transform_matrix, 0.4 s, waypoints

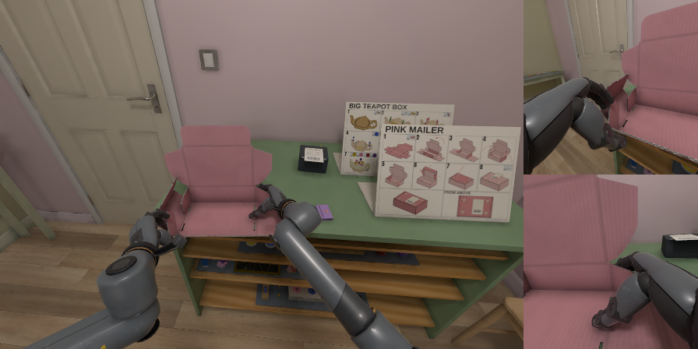R 683 1 829, 33 68 -66, 94 -20 26, 79, tips 19 -1 124, 28 94 125, 6 95 125, -17 95 121. L 527 225 882, 63 -21 -75, -65 -67 -36, 65, tips 17 -6 124, 27 -88 125, 6 -88 125, -16 -88 121. Base. Camera 135 -3 1322, 82 -2 -57, -3 -100 0
right matrix: -0.045 0.944 0.326 0.683 0.705 -0.201 0.680 0.001 0.708 0.260 -0.656 0.829; gripper: 0.079; thumb: 0.019 -0.001 0.124; index: 0.028 0.094 0.125; middle: 0.006 0.095 0.125; ring: -0.017 0.095 0.121
left matrix: 0.425 -0.649 0.630 0.527 -0.710 -0.671 -0.212 0.225 0.561 -0.358 -0.747 0.882; gripper: 0.065; thumb: 0.017 -0.006 0.124; index: 0.027 -0.088 0.125; middle: 0.006 -0.088 0.125; ring: -0.016 -0.088 0.121
base: 0.000 0.000 0.000

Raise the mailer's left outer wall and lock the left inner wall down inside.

right matrix: -0.056 0.940 0.337 0.686 0.725 -0.194 0.661 -0.001 0.687 0.282 -0.670 0.813; thumb: 0.001 -0.003 0.121; index: 0.028 0.091 0.125
left matrix: 0.327 -0.532 0.781 0.534 -0.648 -0.728 -0.224 0.258 0.688 -0.433 -0.582 0.858; thumb: 0.016 -0.006 0.124; index: 0.027 -0.087 0.125; ring: -0.016 -0.089 0.122
